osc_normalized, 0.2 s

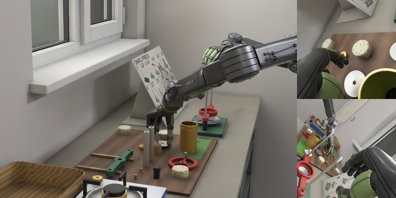R 549 -78 207, 11 58 -81, -15 81 56, 30, tips 15 25 124, 21 69 126, 4 69 125, -12 70 122, -28 72 109. L 491 366 45, 4 -1 -100, -92 38 -4, 78, tips 15 0 124, 23 -93 126, 6 -94 126, -10 -40 66, -21 -39 59. Base. Camera -394 1657 588, 57 -78 -25, -80 -60 2

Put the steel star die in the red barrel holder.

[0.000, 0.000, 0.000, 0.000, 0.000, 0.000, 0.37, 0.000, 0.000, 0.000, 0.000, 0.000, 0.000, 0.000, 0.000, 0.000, 0.000, 0.000, 0.000, 0.000, 0.000, 0.000, -0.006, -0.008, -0.062, 0.000, 0.000, 0.000, -0.49, 0.001, -0.018, 0.001, 0.000, 0.020, 0.000, 0.000, 0.018, 0.000, 0.000, 0.000, 0.000, 0.000, 0.000, 0.000, 0.000, 0.000, 0.000]
